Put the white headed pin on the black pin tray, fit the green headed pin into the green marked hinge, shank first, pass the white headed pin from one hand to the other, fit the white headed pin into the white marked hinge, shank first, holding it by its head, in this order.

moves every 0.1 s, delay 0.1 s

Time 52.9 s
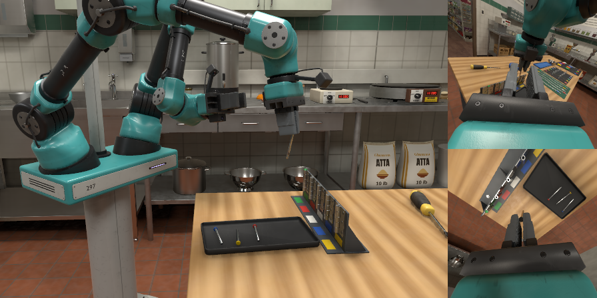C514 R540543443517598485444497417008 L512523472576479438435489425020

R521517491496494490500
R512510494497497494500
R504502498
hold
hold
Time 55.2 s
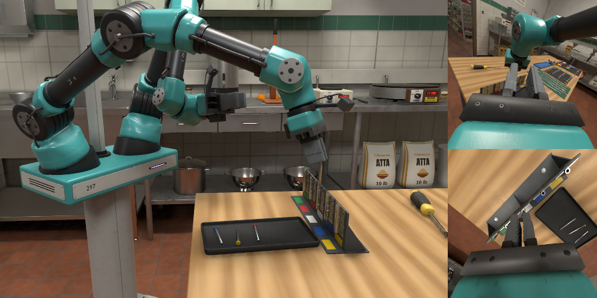C514 R554556440530593481449499414008 L512523472576479438435489425020

hold
hold
hold
R500505500
R500511500
R500514500
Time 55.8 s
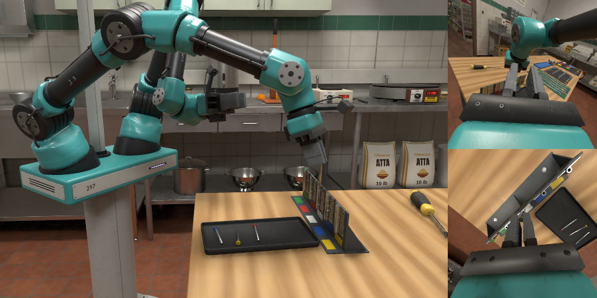C514 R554558440530593481449499414008 L512523472576479438435489425020

R500516500
R500516500
R500515500
R500512500
R500510500
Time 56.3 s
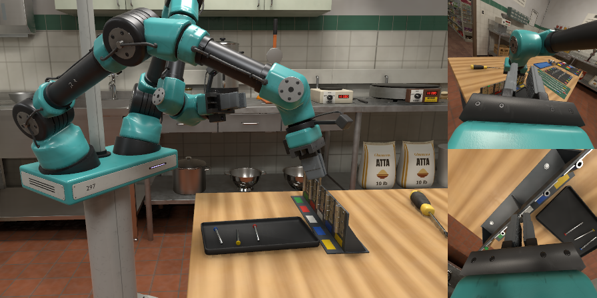C514 R554566440530593481449499414008 L512523472576479438435489425020

R500508501
R500507501
R500504501
hold
hold
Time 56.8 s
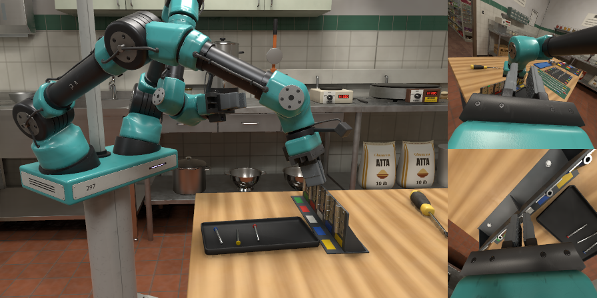C514 R554569440530593480449499414008 L512523472576479438435489425020

R500501501500500500510
R500501501500500500505
R501500500
R501500500
hold
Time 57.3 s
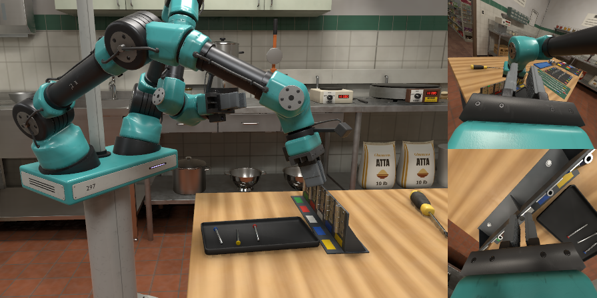C514 R554569440530593481449499414013 L512523472576479438435489425020

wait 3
R500500500
R500499500
R500490500
R498480499500500499527
R490471497498500497500
R481468494496500494500
R475467492495500491500
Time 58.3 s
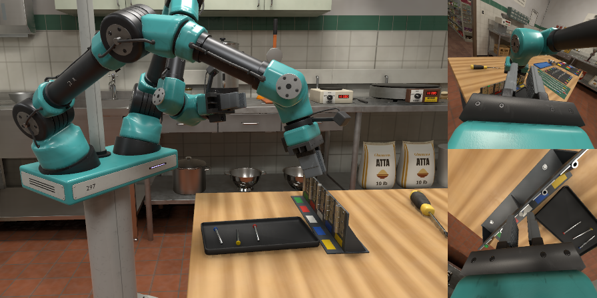C514 R552562439532592479449499414024 L512523472576479438435489425020

R473470490494499491500
R477476492495499493500
R483482495496500494500
R490490497
hold
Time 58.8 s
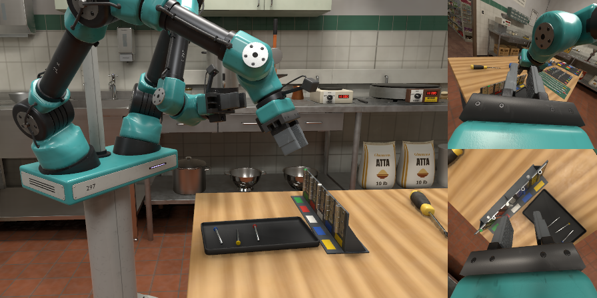C514 R540547435546584471449498414040 L512523472576479438435489425020

hold
hold
hold
hold
hold
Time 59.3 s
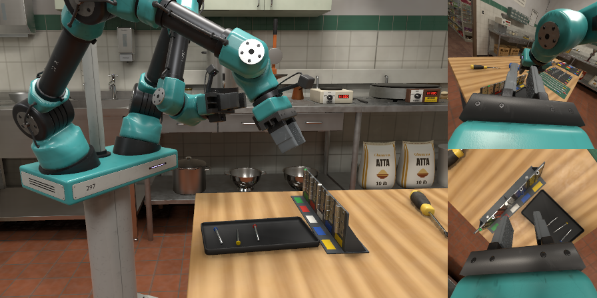C514 R539547435546584471449498414040 L512523472576479438435489425020

hold
hold
hold
hold
hold
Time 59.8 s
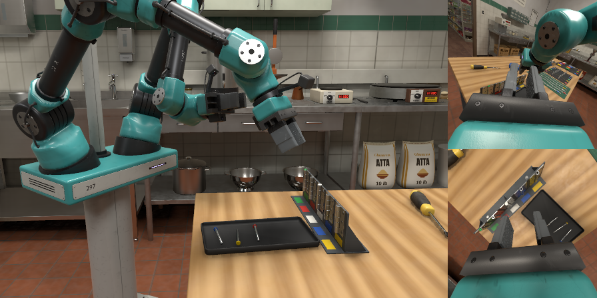C514 R539547435546584471449498414040 L512523472576479438435489425020

done
